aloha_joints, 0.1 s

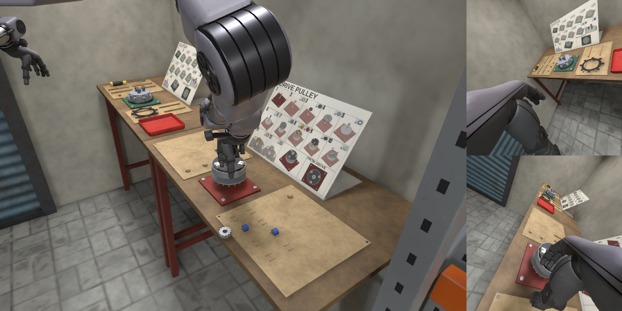R joints -54 33 118 24 -27 -4, 175 -365 138, -4 -3 -100, 94 34 -5, 52, tips 15 13 125, 23 79 126, 5 80 125, -11 40 66, -27 38 59. L joints 21 21 80 23 -65 -4, 592 425 260, 0 0 -100, -100 0 0, 96, tips 15 12 123, 26 -105 124, 5 -106 125, -16 -106 122, -40 -102 103. Torso joints 742. Base. Camera -541 -424 594, 86 5 -50, 6 -100 0
[0.373, 0.370, 1.398, 0.394, -1.138, -0.069, 1.00, 0.015, 0.012, 0.123, 0.026, -0.105, 0.124, 0.005, -0.106, 0.125, -0.016, -0.106, 0.122, -0.040, -0.102, 0.103, -0.944, 0.584, 2.054, 0.415, -0.464, -0.076, 0.54, 0.015, 0.013, 0.125, 0.023, 0.079, 0.126, 0.005, 0.080, 0.125, -0.011, 0.040, 0.066, -0.027, 0.038, 0.059, 0.742, 0.000, 0.000, 0.000]

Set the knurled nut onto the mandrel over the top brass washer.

[0.373, 0.370, 1.398, 0.394, -1.137, -0.068, 1.00, 0.015, 0.012, 0.123, 0.026, -0.105, 0.124, 0.005, -0.106, 0.125, -0.016, -0.106, 0.122, -0.040, -0.102, 0.103, -1.000, 0.742, 2.049, 0.877, -0.434, -0.675, 0.49, 0.015, 0.016, 0.125, 0.024, 0.077, 0.126, 0.005, 0.077, 0.125, -0.011, 0.040, 0.066, -0.027, 0.038, 0.059, 0.742, 0.000, 0.000, 0.000]
